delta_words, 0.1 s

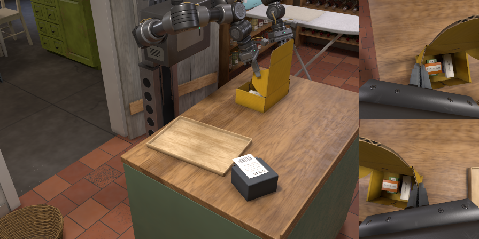R 318 726 1485, 39 91 -15, -35 0 -94, 2. L 477 726 1673, 21 91 -36, -87 0 -50, 2. Base. Camera 920, -2 54 84, 100 4 0

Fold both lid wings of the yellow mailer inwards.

R right 4 up 1 away 7 cw 11 close 1 L left 7 up 1 near 5 ccw 10 close 1 B500500500
